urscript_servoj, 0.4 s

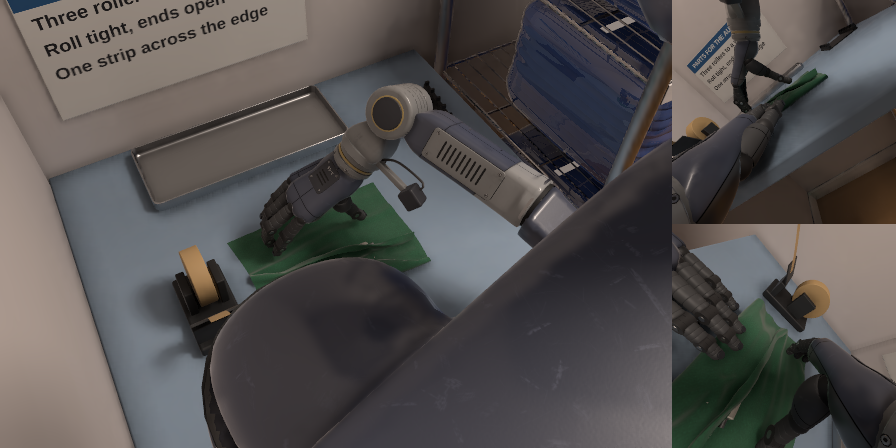R joints -13 30 -10 69 37 -75 -71, 508 46 872, 17 1 -99, 3 100 1, 96, tips 15 -24 117, 21 112 121, 4 115 121, -12 115 117, -28 111 97. L joints -29 -25 -22 96 -80 -48 91, 334 43 809, 44 0 -90, -90 0 -44, 30, tips 55 -104 74, 27 -144 96, 5 -153 102, -18 -145 97, -40 -123 85. Torso joints 660. Base. Camera -54 265 1643, 57 -25 -78, -44 -90 -3
servoj([-0.2234, 0.5313, -0.1802, 1.2018, 0.6373, -1.3158, -1.2356]) # right
rq_move(0) # right
set_thumb([0.015, -0.024, 0.117]) # right
set_index([0.021, 0.112, 0.121]) # right
set_middle([0.004, 0.115, 0.121]) # right
set_ring([-0.012, 0.115, 0.117]) # right
set_little([-0.028, 0.111, 0.097]) # right
servoj([-0.5042, -0.4409, -0.3840, 1.6708, -1.3884, -0.8431, 1.5837]) # left
rq_move(177) # left
set_thumb([0.055, -0.104, 0.074]) # left
set_index([0.027, -0.144, 0.096]) # left
set_middle([0.005, -0.153, 0.102]) # left
set_ring([-0.018, -0.145, 0.097]) # left
set_little([-0.040, -0.123, 0.085]) # left
set_torso([0.660])
set_base([0.000, 0.000, 0.0000])

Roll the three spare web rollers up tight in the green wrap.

servoj([-0.2266, 0.5289, -0.1825, 1.2269, 0.6324, -1.3326, -1.2160]) # right
set_thumb([0.015, -0.014, 0.122]) # right
set_index([0.021, 0.096, 0.125]) # right
set_middle([0.004, 0.097, 0.125]) # right
set_ring([-0.012, 0.098, 0.122]) # right
set_little([-0.027, 0.097, 0.106]) # right
servoj([-0.5027, -0.4400, -0.3832, 1.6716, -1.3809, -0.8413, 1.5766]) # left
rq_move(179) # left
set_index([0.027, -0.142, 0.098]) # left
set_middle([0.004, -0.154, 0.102]) # left
set_ring([-0.018, -0.146, 0.097]) # left
set_little([-0.040, -0.122, 0.086]) # left
